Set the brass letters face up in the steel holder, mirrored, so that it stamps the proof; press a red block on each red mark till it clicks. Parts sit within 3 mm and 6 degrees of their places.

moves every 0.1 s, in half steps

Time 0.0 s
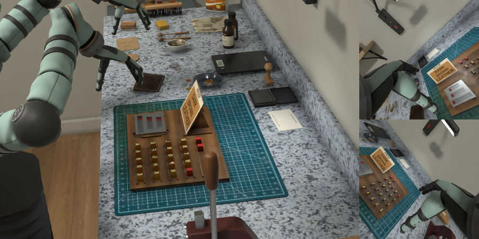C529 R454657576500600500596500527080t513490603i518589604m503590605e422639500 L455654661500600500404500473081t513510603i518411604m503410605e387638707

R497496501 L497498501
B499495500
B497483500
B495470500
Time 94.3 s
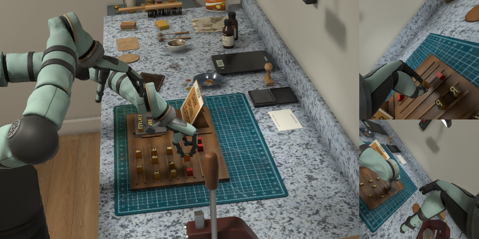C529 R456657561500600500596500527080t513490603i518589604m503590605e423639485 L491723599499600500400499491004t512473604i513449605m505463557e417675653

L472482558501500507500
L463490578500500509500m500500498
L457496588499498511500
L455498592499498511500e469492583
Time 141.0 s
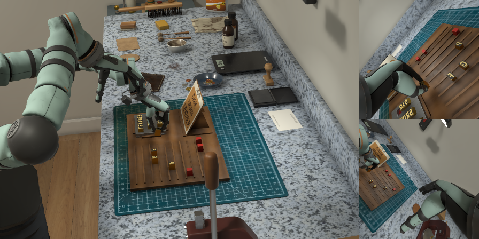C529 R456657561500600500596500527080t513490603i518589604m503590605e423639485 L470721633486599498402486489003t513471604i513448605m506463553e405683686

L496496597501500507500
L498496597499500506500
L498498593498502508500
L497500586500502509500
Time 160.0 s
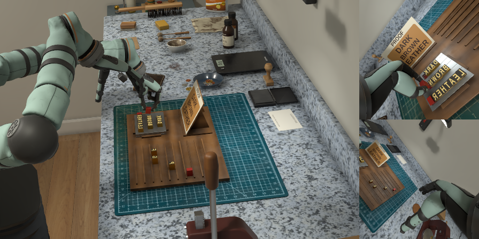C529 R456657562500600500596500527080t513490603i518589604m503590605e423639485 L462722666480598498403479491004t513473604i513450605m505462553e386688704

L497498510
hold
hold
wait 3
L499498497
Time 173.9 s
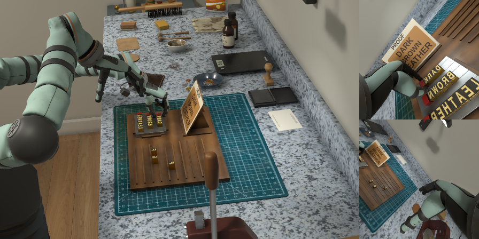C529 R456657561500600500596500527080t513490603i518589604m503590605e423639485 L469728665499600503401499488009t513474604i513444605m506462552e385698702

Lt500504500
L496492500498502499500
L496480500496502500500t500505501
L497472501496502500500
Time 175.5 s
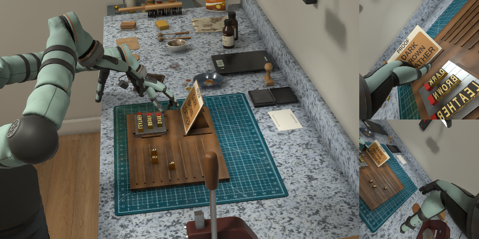C529 R456657561500600500596500527080t513490603i518589604m503590605e423639485 L469723665499600500401499490027t558438582i517390592m502407606e385695703

Lt490474479i506490490
Lt496490491i502500500m500492494
Lt497504503i495518515m499516509
Lt494518511i492547525m499556512
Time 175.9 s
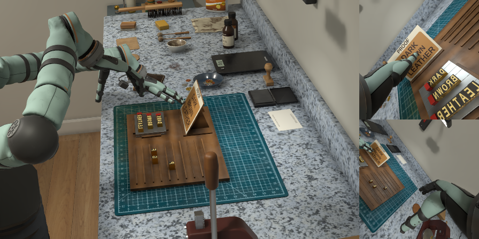C529 R456657561500600500596500527080t513490603i518589604m503590605e423639485 L469723665499600500401499490021t552416563i521385587m503380594e385695703

Lt484529512i493569519m501581486
Lt472536503i498559508m502567465
Lt471537497i501537498m502534463
Lt476537496i501516497m501508480
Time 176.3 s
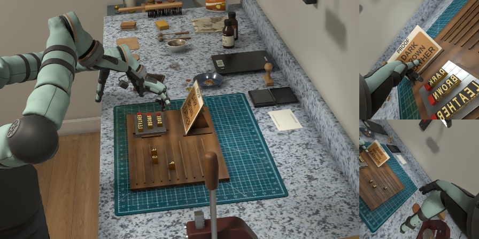C529 R456657561500600500596500527080t513490603i518589604m503590605e423639485 L469723665499600500401499490000t542425575i513447608m505462572e385695703

Lt479536494i500510498
Lt480537492i500508498
L499500502t482536492i499508498m500500498
L501506503t482536492
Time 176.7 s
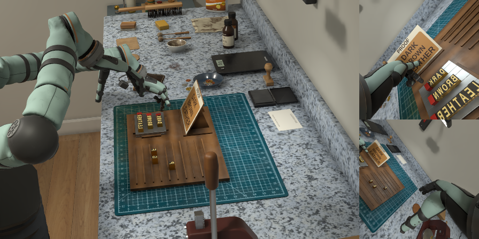C529 R456657561500600500596500527080t513490603i518589604m503590605e423639485 L469723665499600500401499490000t540426576i513449607m505463566e385695703

L499510502t482537491i498508498m500500498
L497510501t482538491m500500498
L497512501t484537491i498508498
L499512502t483538490i498508498
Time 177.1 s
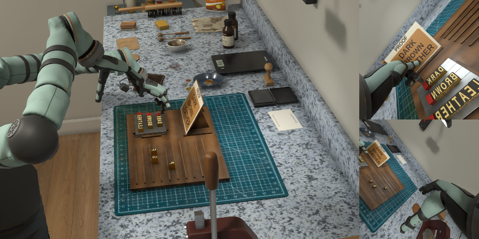C529 R456657561500600500596500527080t513490603i518589604m503590605e423639485 L469726666499600500401499490000t541426576i512448607m505463563e385697703

L498512503t484538490
L498512503t486537490i497508498
L496510502t486537491i497507498
L496506502t486537490i497508498
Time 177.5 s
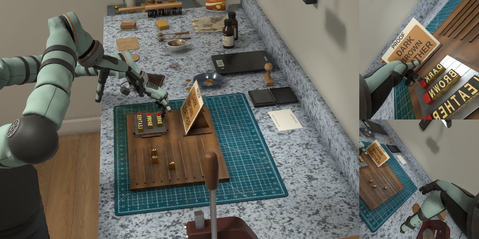C529 R456657561500600500596500527080t513490603i518589604m503590605e423639485 L469729666499600500401499490000t541426576i512447607m505463563e384698703

Lt486537491i498510497
Lt486537490i498512497
L497498501t486537491i497513496
L497486498t485538490i498515496
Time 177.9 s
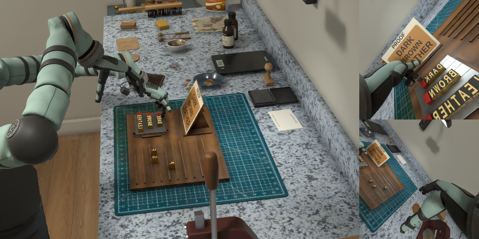C529 R456657561500600500596500527080t513490603i518589604m503590605e424639485 L469729666500600500401500490000t541426576i512447607m505463563e384698703

L498476496t486537490
L496470495t486537491i498514496
L496474495t484538490i497507498
Lt484538490i497505498
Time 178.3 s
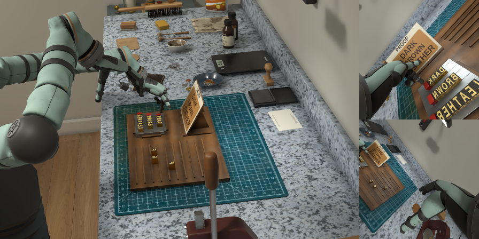C529 R456657561500600500596500527080t513490603i518589604m503590605e423639485 L469724665499600500401499490000t541426576i513450607m505463563e385696703

Lt486537490
L499498502t486536491i497506498
Lt484538490i496506498
Lt485537491i497506498
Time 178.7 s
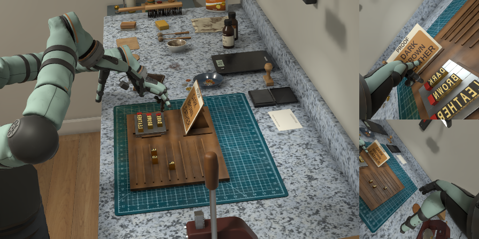C529 R456657561500600500596500527080t513490603i518589604m503590605e423639485 L469724666499600500401499490000t541426576i512448607m505463563e385695703

L498500499t486537490i496506498
L498504499t485538490
L498508499t486536491
L497510501t486536491
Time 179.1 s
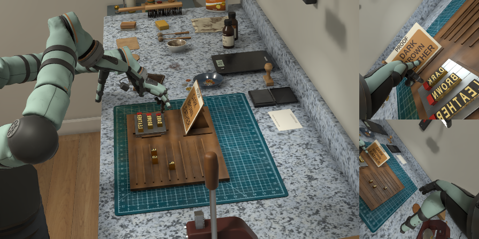C529 R456657561500600500596500527080t513490603i518589604m503590605e423639485 L469725666499600500401499490000t541426576i512448607m505463563e385696703

L496512502t486536491
L498516503t484538490
L499518502t485537490
L497514501t486536491
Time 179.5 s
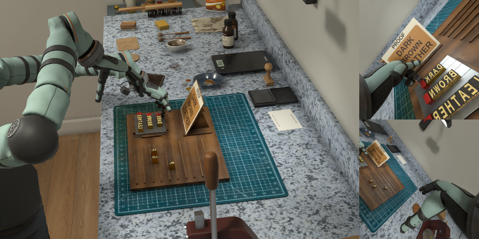C529 R456657561500600500596500527080t513490603i518589604m503590605e423639485 L470729666499600500401499490000t541426576i512448607m505463563e384698703

Lt486536491i498508498
L498508503t484538490i496510497
L497508505t486536491i498511497
L497508505t486536491i498513496
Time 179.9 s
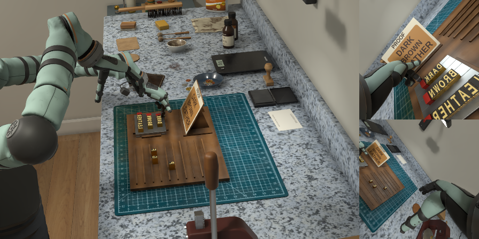C529 R455657561500600500596500527080t513490603i518589604m503590605e424639485 L470729666500600500400500490000t541426576i512448607m505463563e384699703

L496508507t485537490i498514496
L495506504499500502500t486536491i498514496
L495506502t486536490i499515495
L496500500t484537490i500516495
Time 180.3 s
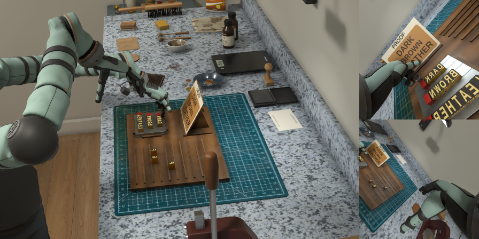C529 R456657561500600500596500527080t513490603i518589604m503590605e424639485 L470729666500600500400500490000t542426576i512449607m505463563e384699703

L495488497t484537490i499523491
L494476494t485537490i501523491
L494468494t486536491i498523491
L494472494t484535490i492517492
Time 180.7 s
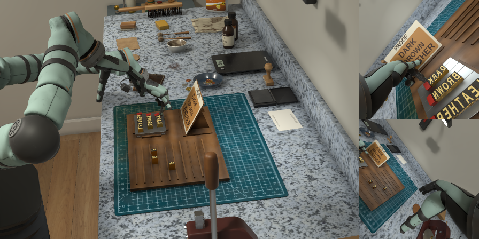C529 R456657562500600500596500527080t513490603i518589604m503590605e423639485 L470726666499600500401499490000t545427575i523459605m505463563e385696703

L492482493t482535491
Lt482535491i495500499
Lt481536490i493495502
Lt483534491i493493503
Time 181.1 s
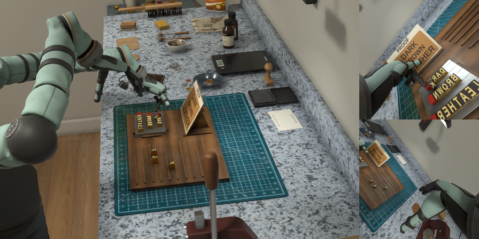C529 R455657561500600500596500527080t513490603i518589604m503590605e423639485 L469724665499600500400499490000t543426576i515462603m505463563e385695703

Lt485535491i495496501
Lt484536490i496500500
Lt484536490i496502499
Lt485535491i496502499
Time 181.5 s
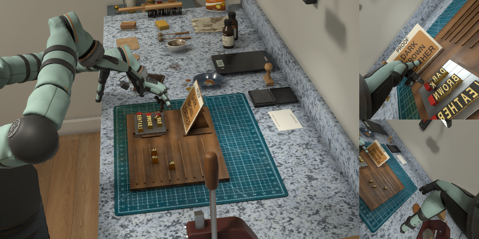C529 R456657561500600500596500527080t513490603i518589604m503590605e423639485 L470724666499600500400499490000t542426576i513451607m505463563e385695703

Lt485535491
Lt485535490
Lt485535491
Lt485536490
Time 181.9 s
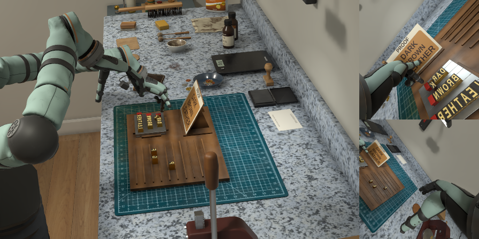C529 R456657561500600500596500527080t513490603i518589604m503590605e423639485 L470724666499600500400499490000t542426576i513449607m505463563e385695703

L498500499t485535491
L498502499t484537490
L497506501t485535491
L497510501t485535491
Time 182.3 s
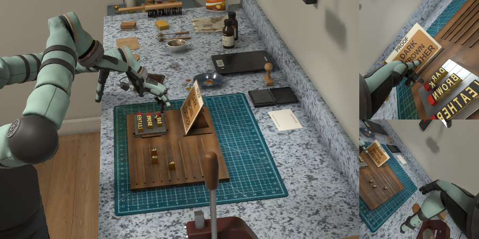C529 R456657561500600500596500527080t513490603i518589604m503590605e423639485 L470725666499600500400499490000t542426576i513450607m505463563e385696703

L497512501t484537490
L498514503t484537490
L498518503t485536490i497506498
L498522503t485535491
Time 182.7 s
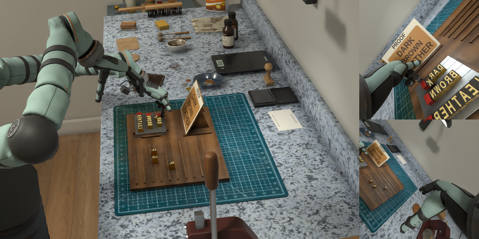C529 R456657561500600500596500527080t513490603i518589604m503590605e423639485 L470729666499600500400499490000t542426576i513449607m505463563e384698703

L496516502t484537490i497506498
Lt485535491i497507498
L497512505t485536490i497509497
L496512507t484536490i497510497
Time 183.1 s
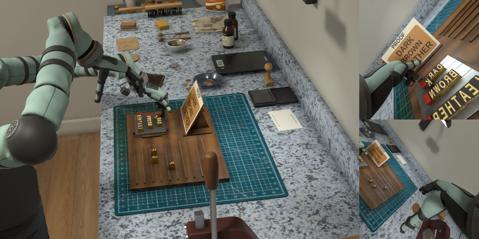C529 R455657561500600500596500527080t513490603i518589604m503590605e424639485 L470729666500600500400500490000t542426576i513450607m505463563e384699703

Lt485535491i498511497
L494512506t485535491i498512496
Lt485535491i498512496
L494510503t484537490i499514495
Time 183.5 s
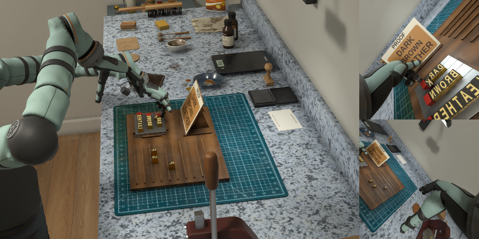C529 R456657561500600500596500527080t513490603i518589604m503590605e424639485 L470729666501600500400501490000t542426576i513450607m505463563e384699703

L494496499t484537490i500515495
L495482497t486535491i501516494
L496470495t486535491i501522492
L494468494t484537490i503516495
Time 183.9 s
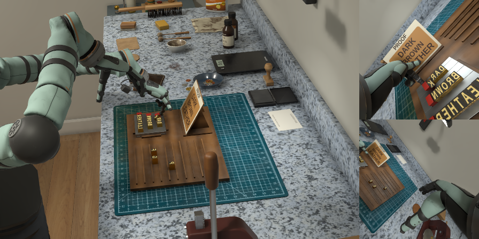C529 R456657562500600500596500527080t513490603i518589604m503590605e423639485 L470726666499600500400499490000t542426576i515456605m505463563e385697703

L493478496t485536491i498516493
Lt484535491
L498496499t482536490i492499500
Lt483534491i493495502
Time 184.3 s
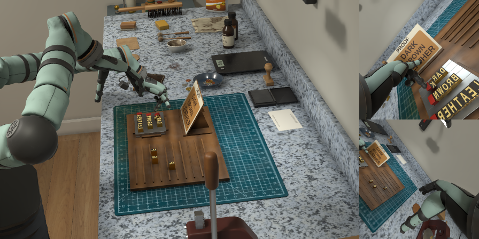C529 R455657561500600500596500527080t513490603i518589604m503590605e423639485 L469724666499600500400499490000t544427575i517468601m505463563e385695703

L496498500t483534491i493494502
L476496502t483536490i495499500
L459496504t484536490i496500499
L461498503t485534491i496503499
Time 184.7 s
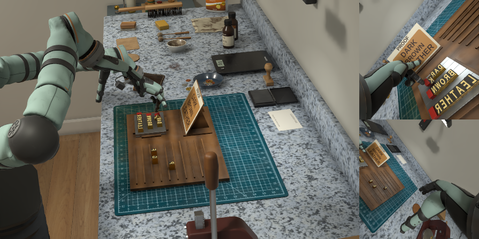C529 R456657561500600500596500527080t513490603i518589604m503590605e423639485 L465724666500600500400500490000t542426576i513454606m505463563e382695705

L474502501t485535491
L488508500t485535491
L496512500t485535491i497506498
L499514502t485535491
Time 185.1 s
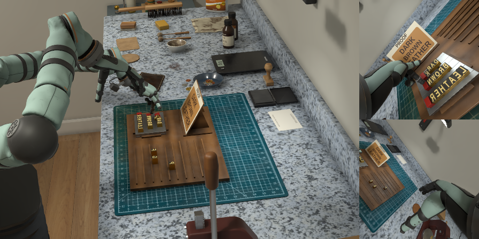C529 R456657561500600500596500527080t513490603i518589604m503590605e423639485 L462726666499600500400499490000t542426576i513453606m505463563e379696707

L498514503t484536490
L496516502t485535491i497507498
L495520504t485535491i497507497
L497522505t484536490i496508497
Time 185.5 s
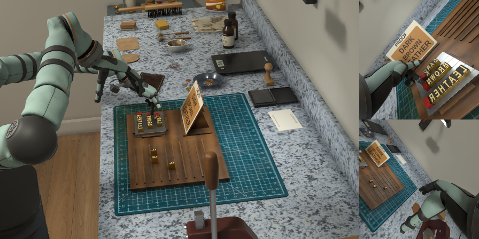C529 R455657561500600500596500527080t513490603i518589604m503590605e424639485 L462727667501600500400501490000t542426576i513453606m505463563e378697707

L497522505t484536490i497508497
Lt485535491i497506497
L495520504t485535491i497507497
L495510502t484536490i497508497
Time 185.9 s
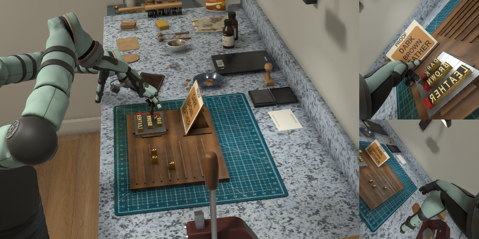C529 R456657561500600500596500527080t513490603i518589604m503590605e424639485 L463727667501600500400501490000t542426576i514456606m505463563e379697707

L494500499t485535491
L494488499t485535491i498509497
L495480497t484536490
L495482497t485535491i499510496
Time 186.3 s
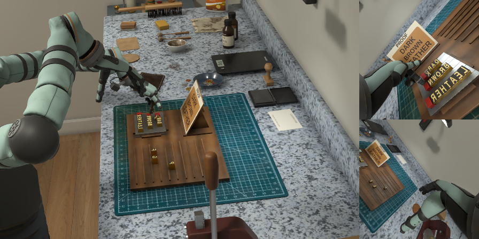C529 R456657562500600500596500527080t513490603i518589604m503590605e424639485 L462725667499600500400499490000t542426576i514456606m505463563e379695707

Lt485534491i496504498
Lt484536490i496501499
R498498499 Lt484536490i496502499
Lt485535491
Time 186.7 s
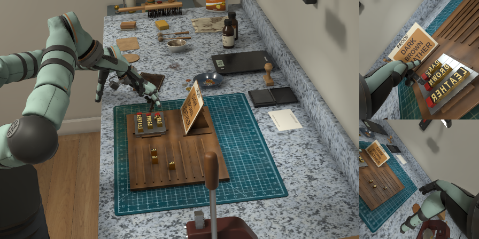C529 R456657561500600500596500527080t513490603i518589604m503590605e423639485 L462724666499600500400499490000t542426576i513454606m505463563e379695707

L498500499t485535491i496504499
L497502501t484536490
L497506501t485535491
L498510499t485535491i497505498
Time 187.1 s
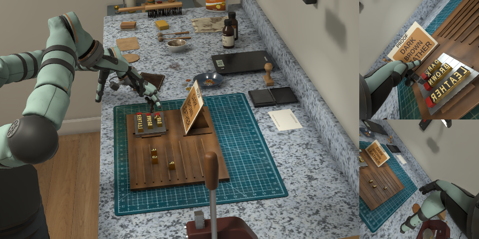C529 R456657561500600500596500527080t513490603i518589604m503590605e423639485 L462725667499600500400499490000t542426576i513453606m505463563e379695707

L497514501t484536490
L498514503t485535491i497505498
L498520503t485534491i497506498
L496526502t484536490i497507498
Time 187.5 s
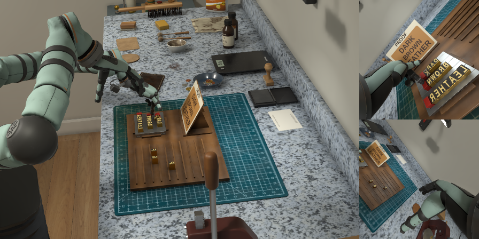C529 R455657561500600500596500527080t513490603i518589604m503590605e423639485 L462727667500600500401500490000t542426576i513453606m505463563e379697707

L495528504t484536490i497508497
Lt485535491i497510497
L495512504t485535491i497510496
L494512506t484536490i498511496
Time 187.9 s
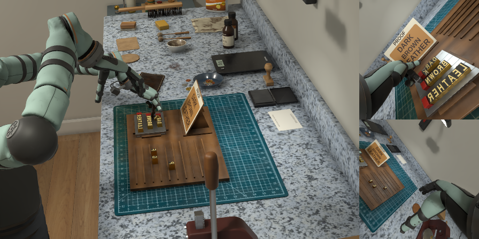C529 R456657561500600500596500527080t513490603i518589604m503590605e424639485 L462728667500600500400500490000t542426576i513453606m505463563e378698707

L493512508t485535491
Lt485535491i499512496
Lt484536490
L495510502t485535491i500512495
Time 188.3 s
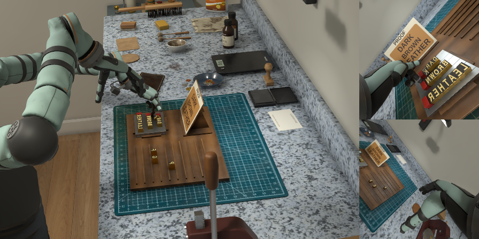C529 R456657561500600500596500527080t513490603i518589604m503590605e424639485 L462728667500600499400500490000t542426576i513454606m505463563e378698707

L494498499t485535491
L495486497t484536490i501514495
L496474495t484537490i500517493
L494468494t485535491i499517493
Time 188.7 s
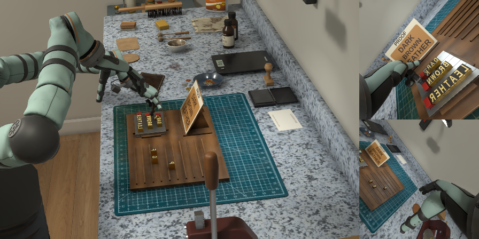C529 R456657562500600500596500527080t513490603i518589604m503590605e423639485 L462726667499600500401499490000t542426576i515456606m505463563e379696707

L493476496t485535491i497517492
Lt482536490i493500499
Lt483534491i494494502
Lt483534491i493491503
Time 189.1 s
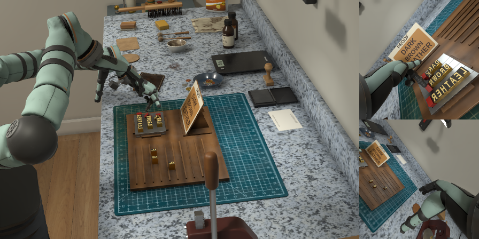C529 R455657561500600500596500527080t513490603i518589604m503590605e423639485 L462724666499600500400499490000t543426576i515463603m505463563e379695707

Lt483536490
Lt485535491i496501499
L497490498t485534491
L497478498t484536490i496501499
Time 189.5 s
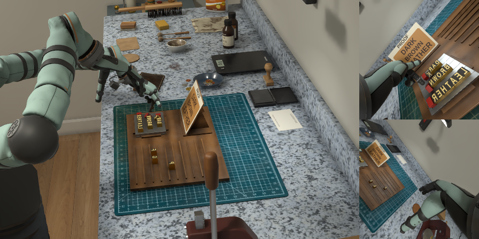C529 R456657561500600500596500527080t513490603i518589604m503590605e423639485 L462723666499600500400499490000t542426576i514456605m505463563e379694707

L497470498t484536490
L497470498t486535491
L498476499t486535491i496502499
Lt484537490
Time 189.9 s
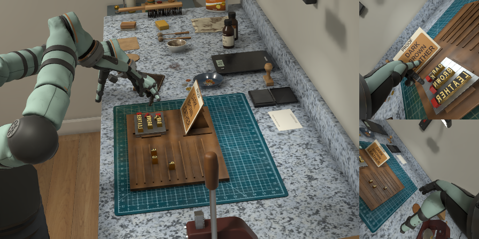C529 R456657561500600500596500527080t513490603i518589604m503590605e423639485 L462718666499600500400499490000t542426576i513454606m505463563e380691707

Lt486535491
Lt486535491i496503499
Lt485537490i496503499
Lt486535494i496501500
Lt484538507i495491501
Lt482551520i494476500
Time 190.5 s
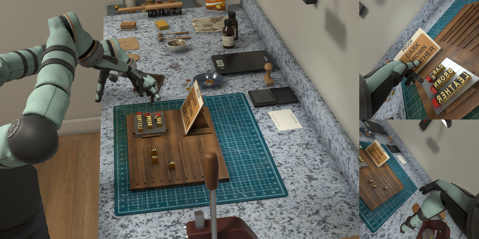C529 R456657561500600500596500527080t513490603i518589604m503590605e423639485 L462718666499600500400499490000t542426575i512445608m505463563e380691707

Lt483561526i494467497
Lt481579529i496470495
Lt478589529i497481495
hold
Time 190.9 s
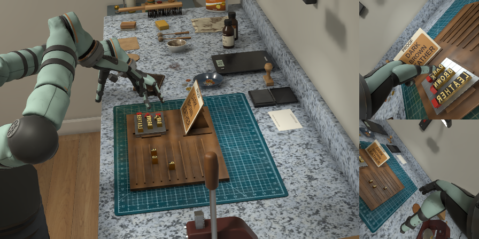C529 R456657561500600500596500527080t513490603i518589604m503590605e423639485 L462718666499600500400499490029t549479601i509412604m505463563e380691707

Lt460552510i499497499
Lt485518498i500499499
Lt493505500i501499500
Lt494501500
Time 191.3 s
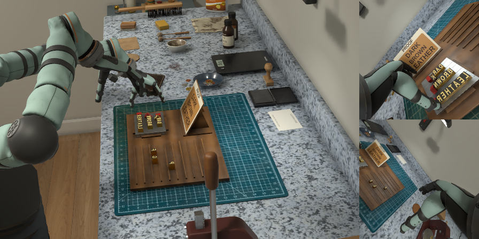C529 R456657561500600500596500527080t513490603i518589604m503590605e423639485 L462718666499600500400499490061t520510602i509411603m505463563e380691707

Li502500500
Lt496500500
Li502500500
Lt498500501
hold
